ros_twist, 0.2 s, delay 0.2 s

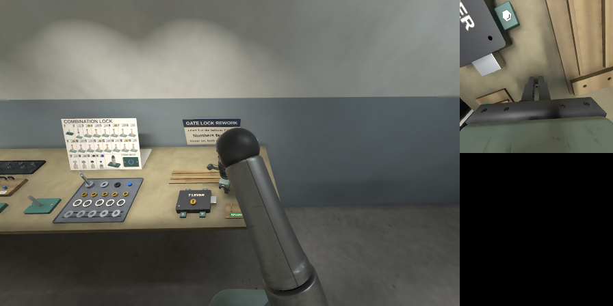R 571 172 14, 0 0 -100, 97 -25 0, 8. Camera 17 151 751, 76 1 -65, 1 -100 0

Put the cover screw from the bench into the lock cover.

twist: {linear: {x: 0.000, y: 0.000, z: 0.046}, angular: {x: 0.00, y: 0.00, z: 0.00}}
gripper: {position: 0.007}
